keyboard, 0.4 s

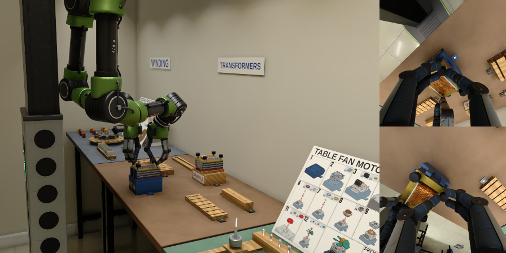R -125 389 1436, -1 100 -5, 94 -1 -35, 8, tips 0 -13 145, 12 13 146, -12 11 146. L -222 390 1460, 4 100 -3, 32 1 95, 9, tips 0 14 145, 12 -12 146, -12 -12 146. Base. Camera 1340, 0 17 98, 100 -2 0

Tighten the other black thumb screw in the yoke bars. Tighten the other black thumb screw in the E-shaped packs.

R> d1 w1 e46 x8 thumb 0 -1 1 index 0 2 1 middle 0 2 1 L> d1 s1 e46 x9 thumb 0 1 1 middle 0 -2 0
